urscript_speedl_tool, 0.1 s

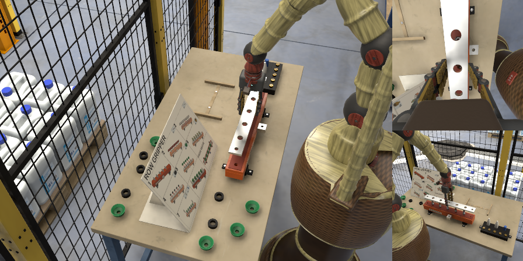R 186 1150 1215, 0 100 1, 95 1 -31, 49. Base. Camera 2136, -2 72 69, 100 2 0

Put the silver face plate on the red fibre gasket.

speedl(in_tool([-0.023, 0.008, 0.055, 0.00, 0.00, 0.00]), a=5)
rq_move(181)
set_base([0.000, 0.000, 0.00])
